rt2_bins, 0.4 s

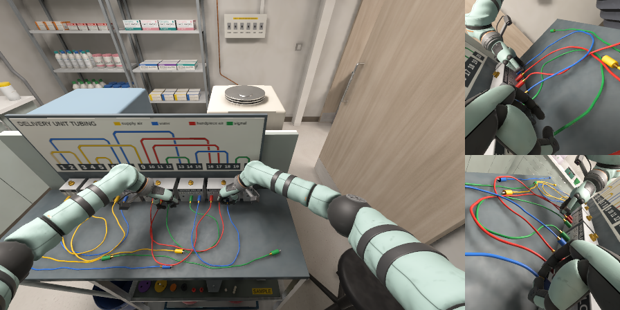R 503 22 44, 0 2 -100, 4 100 2, 0, tips 16 31 90, 16 45 91, 6 37 53. L 474 247 61, -1 0 -100, -15 99 0, 6, tips 15 -26 91, 15 -53 92, 6 -36 62. Base. Head 0 38. Camera 93 2 641, 77 0 -64, 0 -100 0

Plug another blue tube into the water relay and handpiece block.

0 139 128 127 132 128 128 255 128 128 128 128 128 128 128 128 128 128 128 128 128 128 128 235 128 128 128 128 128 128 128 128 128 128 128 128 128 128
